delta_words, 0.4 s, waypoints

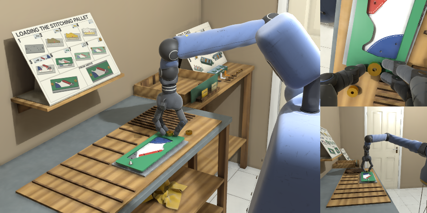R 17 766 1540, 0 100 -1, -91 0 41, 31, tips 0 -28 176, 15 26 178, -15 26 178. Base. Camera 826, -1 39 92, 100 3 0

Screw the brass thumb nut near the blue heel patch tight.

R away 1 ccw 44 open 1t500500500i500500500m500499500 B500500500
